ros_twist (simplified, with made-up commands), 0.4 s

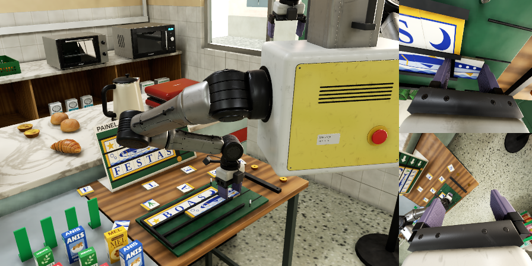R 507 -60 544, 21 0 -98, 0 -100 0, 94. L 310 173 26, 0 0 -100, 57 -82 0, 57. Base. Camera -724 388 697, 92 -10 -39, -12 -99 -2

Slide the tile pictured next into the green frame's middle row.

right_twist: {linear: {x: 0.000, y: 0.000, z: 0.000}, angular: {x: 0.00, y: 0.00, z: 0.00}}
right_gripper: {position: 0.094}
left_twist: {linear: {x: -0.008, y: 0.009, z: 0.001}, angular: {x: 0.00, y: 0.00, z: 0.00}}
left_gripper: {position: 0.057}
cmd_vel: {linear: {x: 0.000, y: 0.000}, angular: {z: 0.000}}
